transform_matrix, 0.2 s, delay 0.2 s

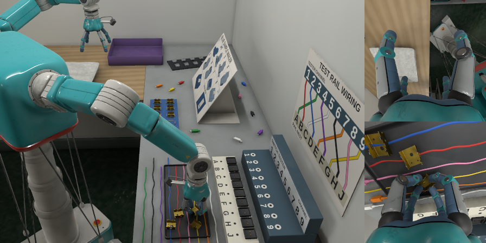R 193 -717 20, 0 0 -100, 99 -17 0, 24, tips 0 -18 124, 17 0 123, 0 19 123, -16 0 123. L 410 88 276, 0 0 -100, 0 -100 0, 126, tips 0 73 123, 73 0 123, 0 -73 123, -73 0 123. Base. Camera -362 -1168 870, 60 55 -58, 69 -73 2
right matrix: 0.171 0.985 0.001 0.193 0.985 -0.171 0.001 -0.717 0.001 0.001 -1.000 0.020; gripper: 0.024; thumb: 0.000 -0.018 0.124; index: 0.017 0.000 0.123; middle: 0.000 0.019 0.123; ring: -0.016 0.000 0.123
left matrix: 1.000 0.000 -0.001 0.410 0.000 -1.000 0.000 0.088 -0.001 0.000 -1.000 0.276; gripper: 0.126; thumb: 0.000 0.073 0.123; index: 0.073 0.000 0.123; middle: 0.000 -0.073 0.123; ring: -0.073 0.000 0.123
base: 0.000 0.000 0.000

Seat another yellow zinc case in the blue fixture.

right matrix: 0.145 0.989 0.000 0.197 0.989 -0.145 0.002 -0.712 0.002 0.000 -1.000 0.040; gripper: 0.007; thumb: 0.000 -0.012 0.121; index: 0.010 0.000 0.119; middle: 0.000 0.010 0.120; ring: -0.008 0.000 0.119
